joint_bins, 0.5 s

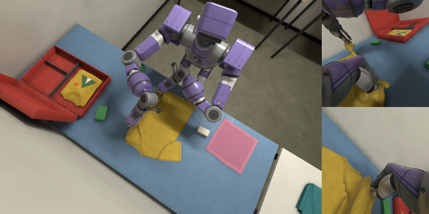R joints 102 26 -67 91 34 -97 50, 626 -117 945, 0 -27 -96, 100 -5 2, 0, tips 16 36 125, 21 50 126, 8 50 125, -12 47 122. L joints 92 16 -88 135 28 -92 96, 323 -112 875, -11 -26 -96, -94 33 2, 0, tips 15 -35 125, 21 -50 126, 2 -50 125, -12 -47 122. Torso joints 382. Base. Camera 777 87 1899, -31 -11 -94, -53 84 8

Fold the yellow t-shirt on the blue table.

129 126 128 125 129 128 126 0 128 128 128 128 128 128 128 128 128 128 128 128 128 129 129 128 128 129 128 0 128 128 128 128 128 128 128 128 128 128 128 128 128 128 128 128
